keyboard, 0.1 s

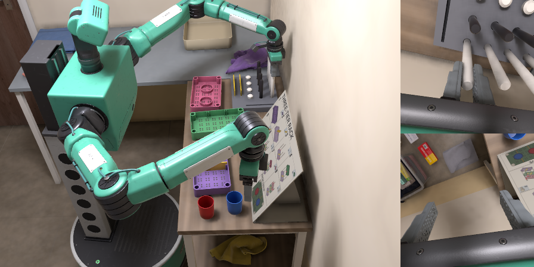R 76 930 797, -1 100 0, 21 1 98, 88. L 247 1106 1589, 0 100 0, -5 0 100, 15. Base. Camera 1269, -5 67 74, 100 7 0

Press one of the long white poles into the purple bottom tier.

L> a1 r21 s3 x15
